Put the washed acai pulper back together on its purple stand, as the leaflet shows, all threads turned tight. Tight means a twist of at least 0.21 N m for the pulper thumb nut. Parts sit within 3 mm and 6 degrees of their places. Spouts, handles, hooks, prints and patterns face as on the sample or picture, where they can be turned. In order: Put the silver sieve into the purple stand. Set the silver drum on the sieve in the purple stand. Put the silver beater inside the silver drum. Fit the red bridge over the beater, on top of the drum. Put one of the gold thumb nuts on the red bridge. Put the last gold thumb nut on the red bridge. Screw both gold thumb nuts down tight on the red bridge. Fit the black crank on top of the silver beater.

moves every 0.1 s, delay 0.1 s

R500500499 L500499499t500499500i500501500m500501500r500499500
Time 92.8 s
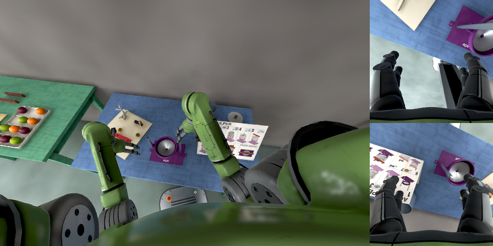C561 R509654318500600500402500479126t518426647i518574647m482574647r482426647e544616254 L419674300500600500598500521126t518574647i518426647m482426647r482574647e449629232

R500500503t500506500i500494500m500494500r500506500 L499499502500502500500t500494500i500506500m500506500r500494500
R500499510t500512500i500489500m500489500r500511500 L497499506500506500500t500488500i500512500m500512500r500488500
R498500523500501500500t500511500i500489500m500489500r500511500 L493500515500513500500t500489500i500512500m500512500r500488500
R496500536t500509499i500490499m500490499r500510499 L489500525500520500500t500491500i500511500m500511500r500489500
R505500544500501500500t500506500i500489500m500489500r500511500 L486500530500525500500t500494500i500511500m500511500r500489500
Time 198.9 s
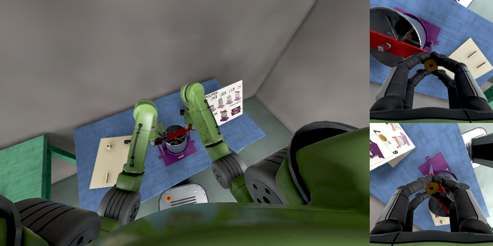C561 R508659335500600500468500405000t519496646i518509645m482506646r482493645e538619268 L466659314500600500418500443000t519505645i518491645m482496645r482504645e452620241

R500499499500559500500e500497500 L500498498500559500500e500498500
R500499499500559500500e500498501 L500498498500559500500e500499500
R501499499500559500500e500499501 L500498498500559501500e500499500
R500499499500559500500e500501501 L500498498501558500500e500499500
R500499499500560500500e500500501 L499498498500559500500e500498499
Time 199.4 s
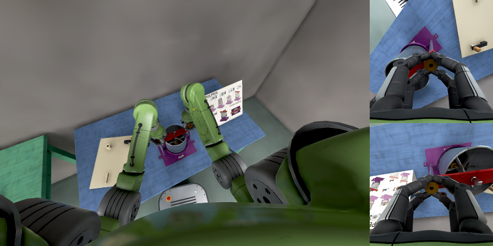C561 R508659335500600500400500498000t519496646i518509645m482506646r482493645e538619267 L466660314500600500418500558000t519505645i518491645m482496645r482505645e452620241

R500499499501559499500e500500501 L499498498500559500500e500500500
R500499499500558499500e500499501 L499498498500559500500e500500500
R500498499500559500500e500501501 L499498498501559500500e500501500
R500499499501560500500e500501501 L499498498501559500500e500499500
R500499499501559500500e500501500 L499498498500559501500e500499500
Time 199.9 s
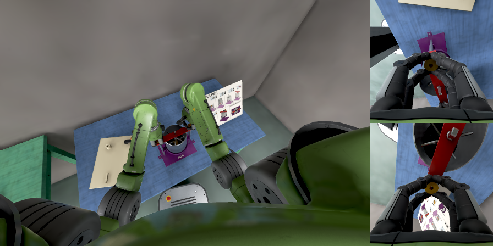C561 R508659335500600500453500589000t519496646i518509645m482506646r482493645e538619268 L466660314500600500515500599000t519505646i518492645m482496645r482505645e451620241

R500499499500559500500e500501501 L498498498500559501500e500499501
R500498499500559500500 L498498498500559500500
R500498499500553500500 L498498499500553500500
R500499499500532500500 L499498499500532500500
hold
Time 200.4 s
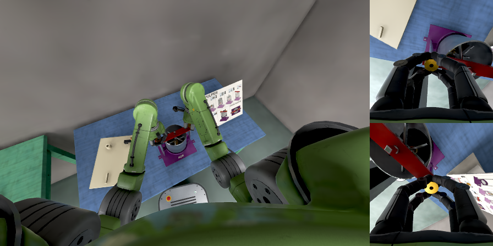C561 R508659335500600499533501594000t519496646i518509645m482506646r482493645e538621268 L466659313500600500583500556000t519505646i518492645m482496645r482505645e452622242

hold
Ri500488495 Lt499490495i500513494m500512494r500486493
R500498499501500500500t499508496i500490496m500487494r500509496 L499498499500500500500t499493496i500511495m500510495r500489494
R500498499501501500500t499499498i500498499m500497498r500502499 Lt499500499i500503499m500500499r500498498
R500499499500500500500t499491500i500505501m500507500r500494501 Lt499508500i500495501m500491501r500508500
R500499499500495500500t499489501i500507502m500509501r500492502 L499498499501495500500t499510501i500492502m500488502r500510501
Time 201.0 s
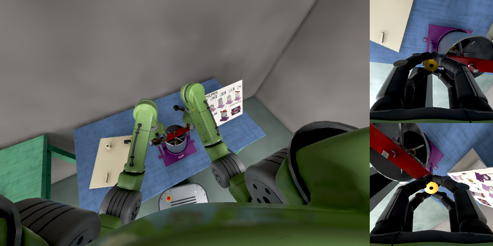C561 R508659335500600500535500594001t519492646i518509645m482508646r482491645e538622268 L466659313500600500584500554001t519508646i518491645m482494645r482507645e452622242

R500499499500475500500t499490501i500509502m500510501r500492502 L499498499501474500500t499510501i500492502m500488502r500511502
R500499498500453500500t500492501i500505502r500493502 L500498499500453500500t500508501i500494501m500489502r500510502
R500499498500443500500t500497500i500502500m500502500r500498500 L500499499500443500500t500502500i500498500m500496500r500507501
R500499499500442500500t500501500 L500500499500441500500t500499500m500501500r500503501
R500500500500442500500e500496499 L500500499500441500500t500498500m500502500r500499500e500495499
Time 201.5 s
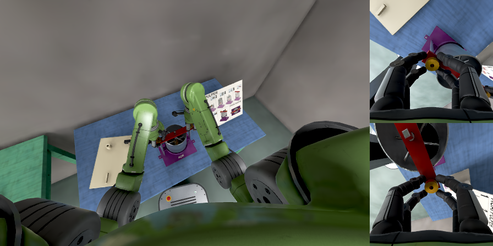C561 R508659335500600500467500594019t518482647i518516647m482517647r482483647e538618268 L465659314500600500529500596018t518518647i518483647m482482647r482519647e451617241

R500500499500441500500e500501501 L501500499500441500500r500497500e500501501
R500499499500441500500e500502502 L501500499500442500500e500501501
R500499499500441500500 L500499499500442500500e500500500
R501500499500441500500e501495499 L500499499500441500500e500500500
R500500499500442500500e500500500 L500499499501441500500e500500500
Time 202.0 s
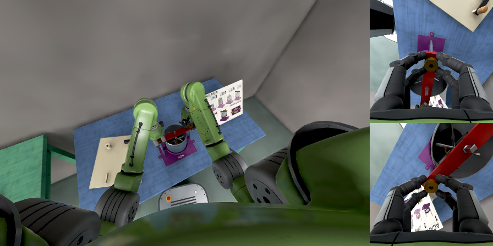C561 R508659335500600500401500512017t518484647i518516646m482516647r482484646e539617267 L465659314500600500428500569017t518516647i518484647m482484647r482516647e451617241

R500499499500441500500e499503501 L500500499500441500500e500501500
R500498499500441500500e499502501 L500499499500441500500e500501501
R500499499500441500500e500502501 L500499499500441500500e500501501
R500500499500441500500e500502501 L501500499500441500500e500500500
R500500499500441500500e500502501 L500500499500441500500e500499500
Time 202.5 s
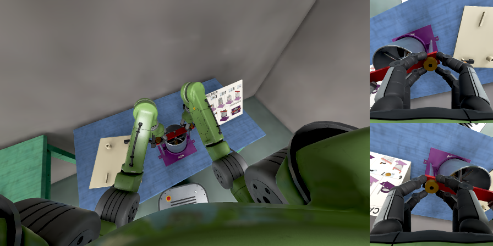C561 R508658335500600500454500411017t518484647i518516646m482516647r482484646e538617268 L466658314500600500410500456017t518516647i518484647m482484647r482516647e452617241

R500499499500441500500e501501501 L500499499501441500500e500499500
R500499499500441500500e501500501 L500499499501441500500e500500500
R500499499500441500500e499500501 L500500499500442499500e500500500
R501500499500441500500 L500500499500441499500e500500501
R500500499500442500500e501495498 L500499499500441500500e500500500
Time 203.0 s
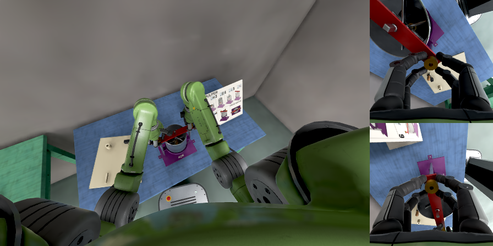C561 R508658335500600500550500413017t518484647i518516646m482516647r482484646e538617268 L465659314500600500488500401017t518516647i518484647m482484647r482516647e451616241

R500499498500441500500e500500500 L501499499500441500500e500500500
R500499499501441500500e500503500 L501500499500441500500e500501500
R500499499500441501500e500503500 L500499499500441500500e500501500
R500499499500441501500e500503501 L500499499500442500500e500501500
R500499499500441500500 L500500499500441500500
